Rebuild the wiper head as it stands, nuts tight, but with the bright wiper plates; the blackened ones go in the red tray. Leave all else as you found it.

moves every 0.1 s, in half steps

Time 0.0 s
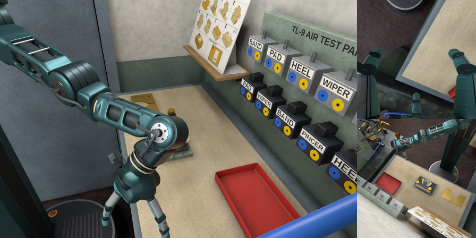C535 R479627337500600500596500529148t500416653i573542653m427542653e440561377

hold
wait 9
R500494500e500494500
R500482500e500482500
R500466500e500470500
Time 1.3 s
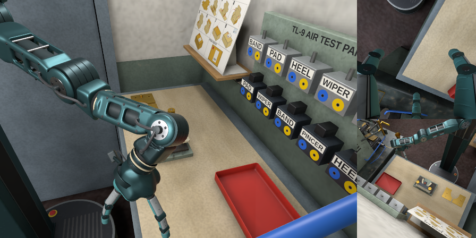C535 R479624337500600500596500529148t500416653i573542653m427542653e440559377

R498452501e500464500
R498448501e500456500
R498452501e500454500
R500456500e500456500
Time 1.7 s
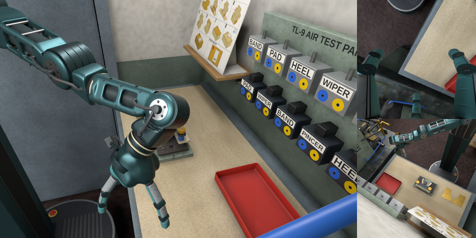C535 R479613337500600500596500529148t500416653i573542653m427542653e440550377

R500460500e500458500
R498468501e500460500
R498482501e500470500
R500494500
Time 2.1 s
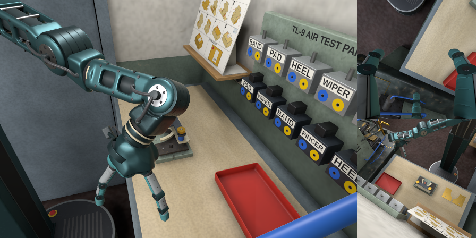C535 R479608337500600500596500529148t500416653i573542653m427542653e440541377

hold
hold
hold
R503498503
R512500516500494500500t500506500i495497500m505497500
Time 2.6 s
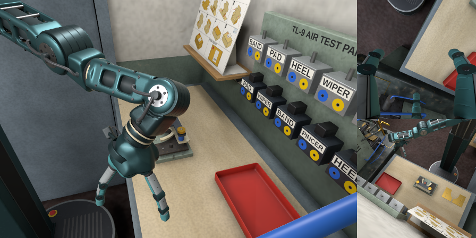C535 R479608337500600500596500529148t500416653i573542653m427542653e440540377

R523504533502486499500t500512500i490494500m510494500
R540510555502478499500t500511500i490494500m510494500
R553512576502470496500t500509500i491495500m509495500
R554510586502468496500t500506500i491495500m509495500
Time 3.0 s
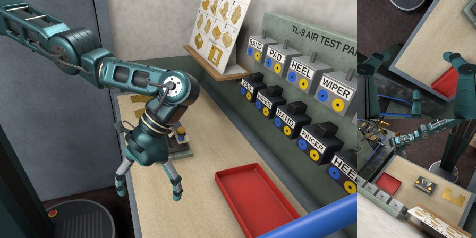C535 R487609349502600501590498544125t500429653i561535653m439535653e443545385

R549512587503468497500t500505500i491495500m509495500
R545510588503466497500t500505500i491495500m509495500
R539510591503466497500t500507500i491495500m509495500
R536510593502468499500t500508500i490494500m510494500
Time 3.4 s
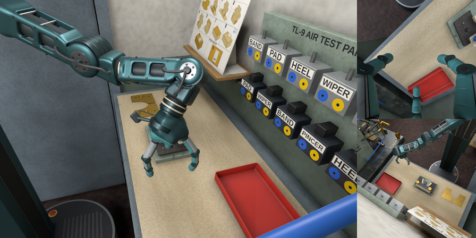C535 R497612368503600504576496565103t500436653i550529653m450529653e446551397

R533510596502468499500t500508500i490494500m510494500
R527510598503466497500t500508500i490494500m510494500
R522508598503466497500t500508500i490494500m510494500
R516508597500466497500t500508500i489494500m511494500
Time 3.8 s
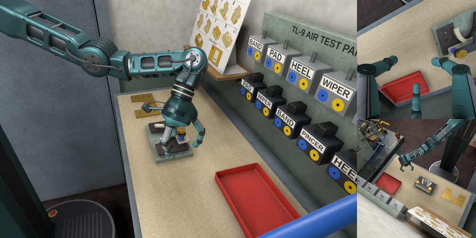C535 R503614390503600506557494582078t500447653i538522653m462522653e446557410

R512508599500466497500t500509500i490494500m510494500
R506508601502466499500t500512500i495497500m505497500
R502508599503466500500t500512500i496498500m504498500
R497508600502466499500i498499499
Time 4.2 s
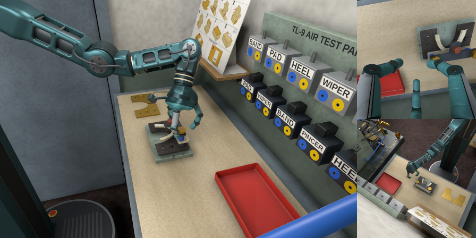C535 R504616412502600507534493594055t500460653i530517653m470517653e443563423

R492506600502466499500t500510497i485491495m515491495
R485506598502464499500t500503500i499500500m501500500
R481506597500464500500t500506499i496497499m504497498
R475506596500464500500t500500501i506504502m494504502
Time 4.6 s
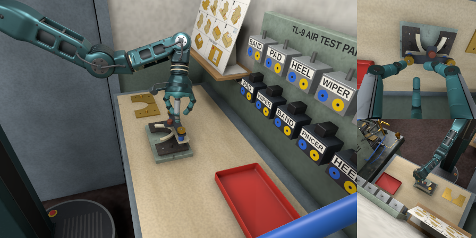C535 R501617434501600507507493599041t500468652i524514651m476514651e438569434

R472504596500464500500
R467504593500466500500
R461506590500466500500
R456504586500464500500
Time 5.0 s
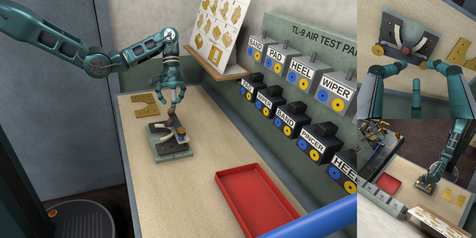C535 R493618454499600507481493598047t500468652i527516652m473516653e431575444

R453502583499464498500
R449502579499464498500
R445504577500464500500
R444502573500464500500
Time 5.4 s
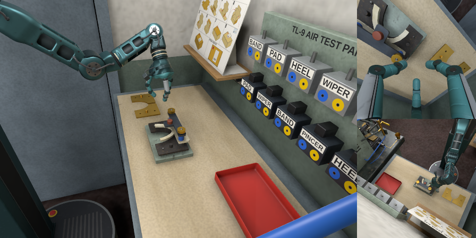C535 R482619472498600505454495589047t500468652i528516652m473516653e421580452

R440502568499466498500
R436500564499466498500
R434500561499464498500
R432500556499464498500
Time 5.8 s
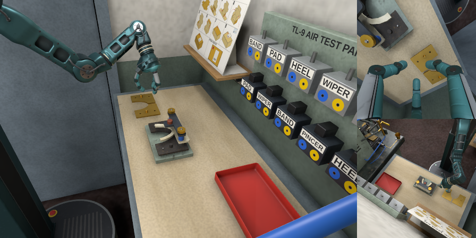C535 R468619486499600503432497573047t500468652i528516652m473516653e411585457

R430500551497464500500
R429498546497464500500
R431498542497466497500
R444498530499474498500
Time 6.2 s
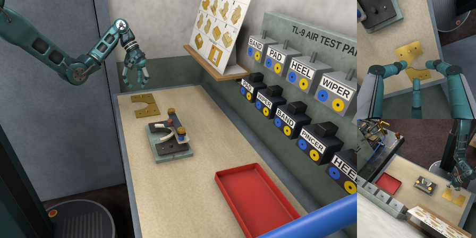C535 R452619496500600501415500553047t500468652i528516652m473516653e400589459

R462498517500484500500
R482500507500492500500
hold
hold
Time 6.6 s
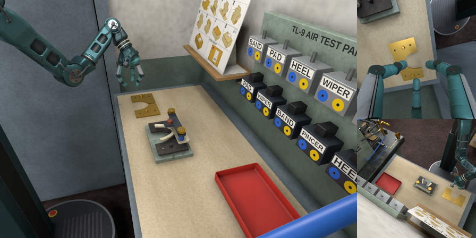C535 R447619499500600500411500546047t500468652i528516652m473516653e397591459

hold
hold
B500500498
B500500492
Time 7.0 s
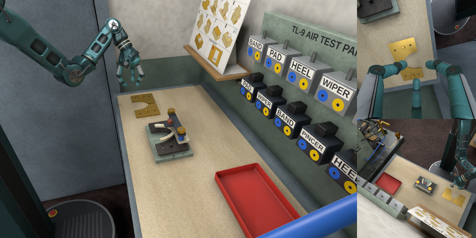C535 R447619498500600500411500546047t500468652i528516652m473516653e397591459

B500500484
B500500475
R502500499 B500500466
B500500458
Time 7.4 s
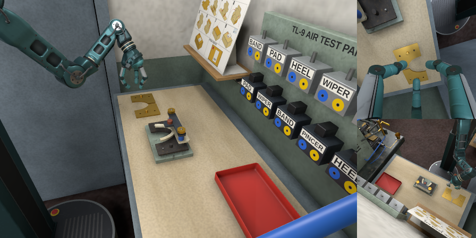C535 R453619491500600500415500552047t500468652i528516652m473516653e400591455

B500500451
R502498499 B500500445
B500500439
R500500497 B500500434
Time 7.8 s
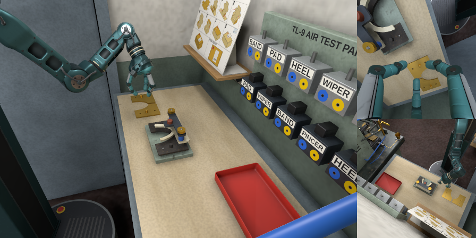C535 R465618473500600500424500565047t500468652i528516652m473516653e406591446

B500500429
B500500425
B500500422
B500500420
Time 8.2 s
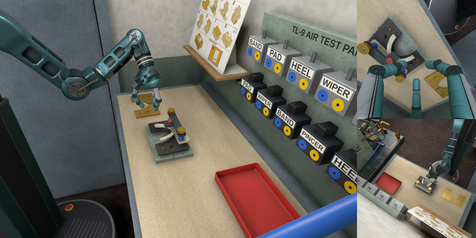C535 R475619446500600500441500581047t500468652i528516652m473516653e412591433

B500500418
B500500418
B500500419
B500500420
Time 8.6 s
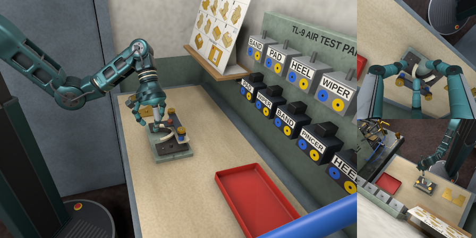C535 R479619414500600500463500593047t500468652i528516652m473516653e415591417

B500500423
B500500427
B500500431
B500500435
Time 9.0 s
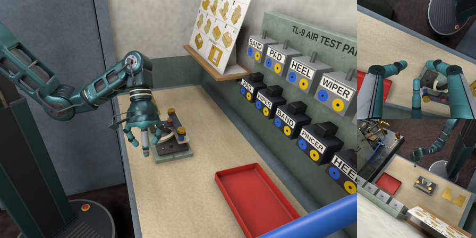C535 R475619386500600500485500599047t500468652i528516652m473516653e413591403

B500500441
B500500448
B500500455
R501500502 B500500463
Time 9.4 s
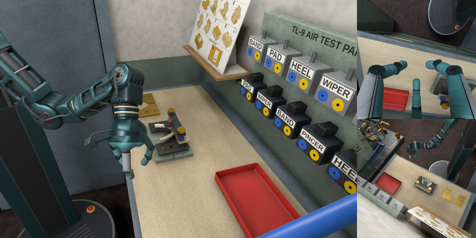C535 R469619366500600500501500600047t500468652i528516652m473516653e411591393

B500500471
B500500479
B500500487
R500500503 B501500495
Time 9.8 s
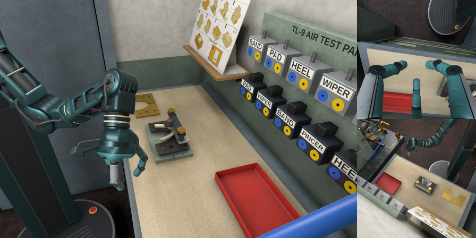C535 R465619358500600500508500600047t500468652i528516652m473516653e409591389

B509500499
R501500502 B523500500
B538500500
B549500500
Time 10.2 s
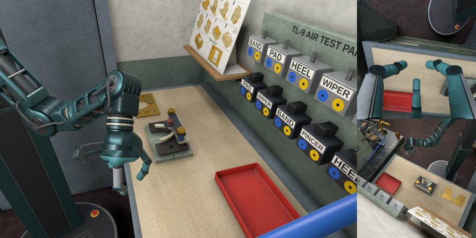C535 R470618352501600499508501600047t500468652i528516652m473516653e415591382

B556500500
R505504493501500502500 B558500500
B555500500
B547500500
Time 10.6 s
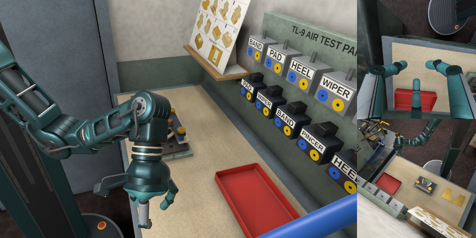C535 R487619331500600500508500600047t500468652i528516652m473516653e431591362

B535500499
B520500499
B507500501
R494494508 B500500508
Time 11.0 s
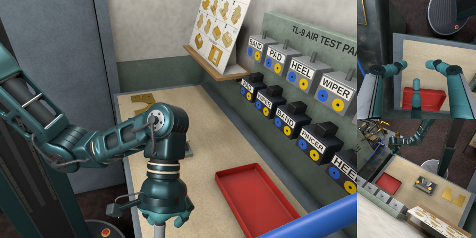C535 R494619322500600501508499600047t500468652i528516652m473516653e437591354

B498500519
B499500531
B500500542
B501500551
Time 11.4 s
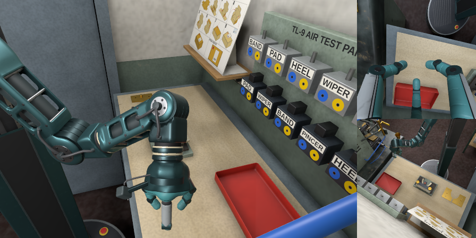C535 R497618334500600500500500600047t500468652i528516652m473516653e439591360

R503502500 B501500558
B500500565
B500500571
B500500575
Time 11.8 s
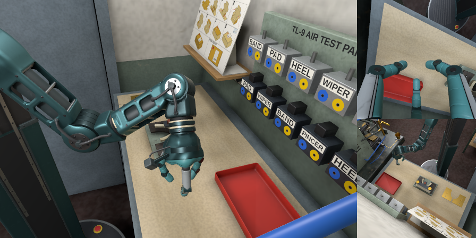C535 R504619358500600500480500598047t500468652i528516652m473516653e442591372

B500500577
R502500499 B500500578
R500500500 B500500578
B500500576
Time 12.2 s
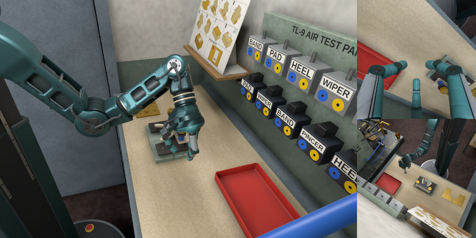C535 R506619388500600500458500591047t500468652i528516652m473516653e442591387

B500500571
B500500565
B500500558
B500500550
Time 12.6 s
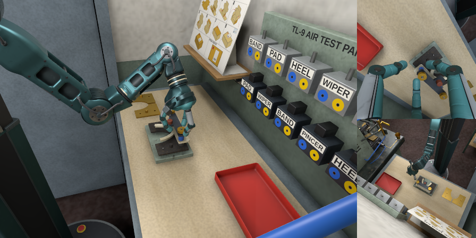C535 R502619414500600500441500580047t500468652i528516652m473516653e440591400

B500500541
R500500497 B500500531
B500500520
B500500509
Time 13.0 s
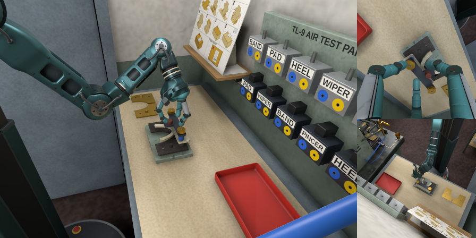C535 R498619426500600500433500574047t500468652i528516652m473516653e437591406

R503500497
hold
hold
hold
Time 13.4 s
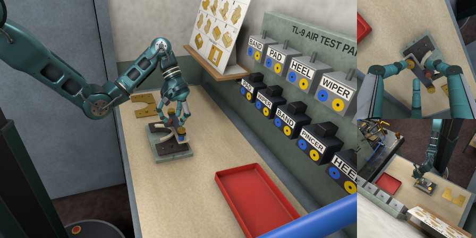C535 R498619426500600500432500574047t500468652i528516652m473516653e437591406

hold
R508506501500506500500
R518510503500512500500
R523512502500514500500
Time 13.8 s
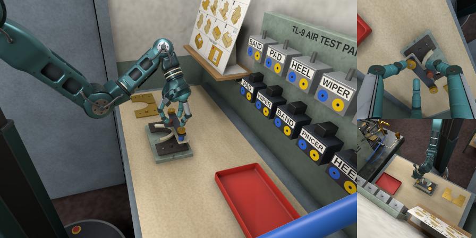C535 R500620426500600500436500577047t500468652i528516652m473516653e439589407

R523514502500514500500
R517518501500512500500
R511522501500508500500
R506530500
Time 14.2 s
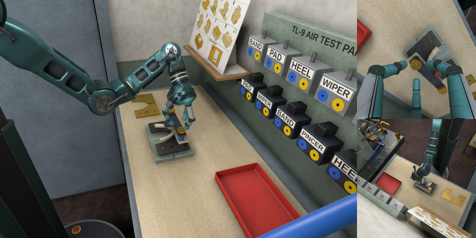C535 R504624427500600500443500582047t500468652i528516652m473516653e442588407

R501534502
R500534500
R500528500
R500516500
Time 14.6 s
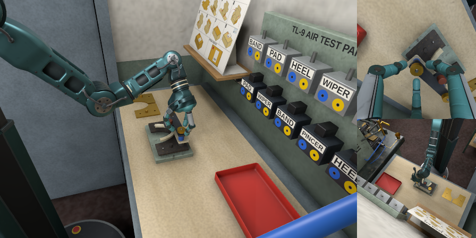C535 R504631427500600500443500582047t500468652i528516652m473516653e440589407

hold
hold
hold
Rt500505500i496497500m505497500
hold
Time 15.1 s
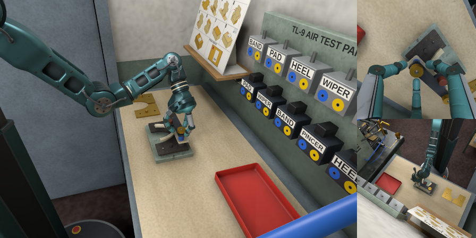C535 R504631427500600500443500582045t500469652i527516653m473515653e440589407

Rt500505500i496497500m505497500
Rt500505500i495497500m505497500
Rt500505500m505497500
Rt500505500i495497500m505497500
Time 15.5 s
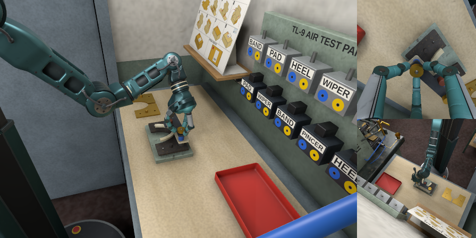C535 R504631427500600500443500582031t500476652i521512653m479512653e440589407

Rt500505500i495497500m501499500
Rt500505500i495497500
Rt500508497i489494495m513493494
Rt500523487i472484480m532482479
Rt500530481i464479470m539478469
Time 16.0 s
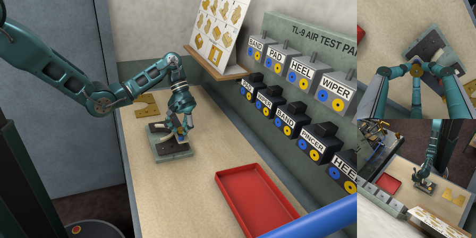C535 R504631427500600500443500582024t500480652i518510653m482511653e440589407

Rm537478470
R499498498500496500500i465480472m536479471
R500498497499490498500t500532479i462478467m540477466
R502498499500466500500
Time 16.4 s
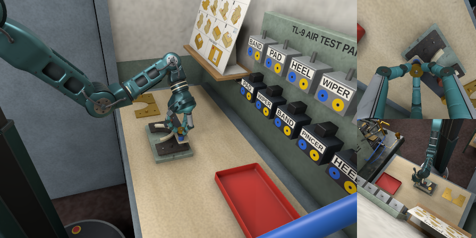C535 R504632427500600500440500580023t500480652i517510652m482510652e440589406

R502498499500434500500t500530481i464479470m538478469
R500498497502412499500m537478470
R500498497502406499500t500529482i466480473m535479472
R502498499500404500500t500532478i462478467m539477466
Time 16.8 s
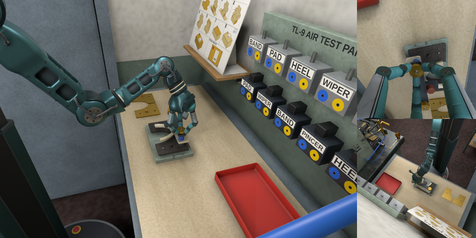C535 R504632427500600500406500533023t500480652i517510652m483510652e434594401

R502498499500404500500t500536475i459476461m542475460
R502498499502426499500t500539472i456475456m545474455
R502496499502464499500
Rt500538472
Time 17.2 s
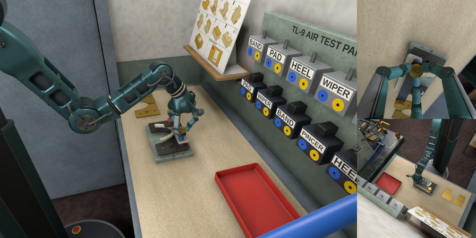C535 R504632427500600500402500482023t500480651i517510652m483510652e431597396

hold
hold
R500496500t500522488i474485482m527484482
Rt500500501i499500500m501500500
R501496504t500499500i501500500m499500500
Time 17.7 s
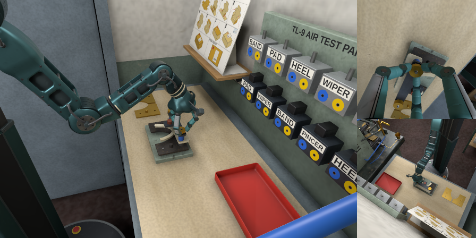C535 R504631427500600500402500481026t500478652i518511652m481511653e431597396

R504496505t500499500i501500500m499500500
R511498498t500499499i500500499m499500499
R514500488t500498499i500500499m499501499
R494500468t500491500i506504499m493504499
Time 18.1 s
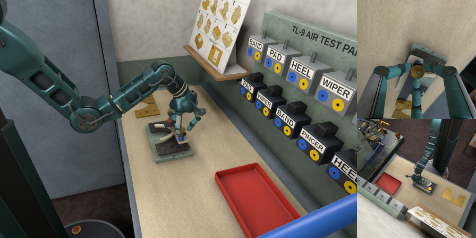C535 R506631426500600500402500481034t500476651i520512652m475514654e432596396

R470500460i509505500m494504499
R457502500t500493501i507504500m496502498
R465502552m498501499
R510502566m501500500
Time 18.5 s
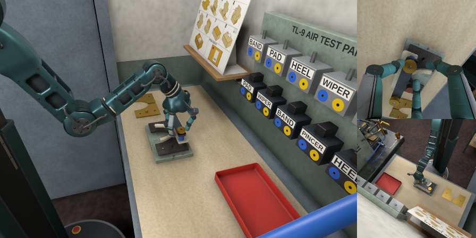C535 R500631428501600501402501482052t500463653i528516652m471517652e428598395

R551504549t500507499
R561500494
R545498445t500501500
R495500433i492495499
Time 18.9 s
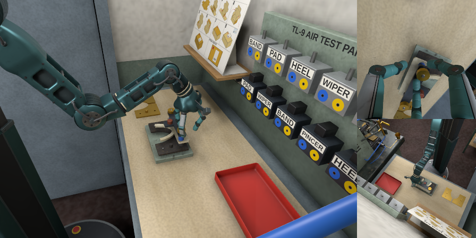C535 R509631426500600501402500482051t500468653i530517652m469518653e435594397

R445500455i497498500
R432502504
R454498554m505497499
R507500566i501500500m502499500
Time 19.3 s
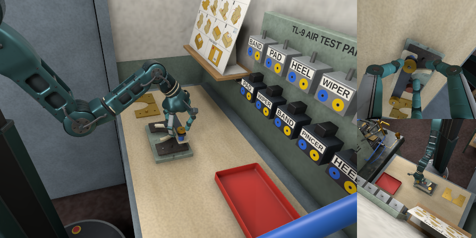C535 R499631428501600500402501482051t500462654i527516652m472516652e428598395

R552504547t500508498
R563500493
R546498444
R493500434t500499500i493496499
